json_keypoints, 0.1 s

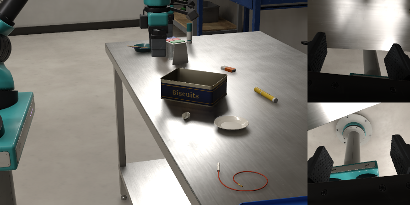R 571 -198 230, -2 0 -100, -4 -100 0, 94. L 650 262 172, 0 0 -100, 0 -100 0, 94. Camera 425 -1591 589, 9 93 -35, 99 -10 -2
{"right": {"points": [573.1, -198.3, 349.7, 573.1, -141.1, 229.8, 568.4, -255.0, 229.7]}, "left": {"points": [649.8, 262.5, 291.6, 649.8, 205.3, 171.7, 650.0, 319.3, 171.5]}}

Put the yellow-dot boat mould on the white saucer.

{"right": {"points": [593.0, -170.0, 340.3, 590.6, -112.3, 220.6, 576.1, -225.4, 220.7]}, "left": {"points": [647.7, 276.7, 291.6, 647.7, 219.5, 171.7, 647.8, 333.5, 171.5]}}
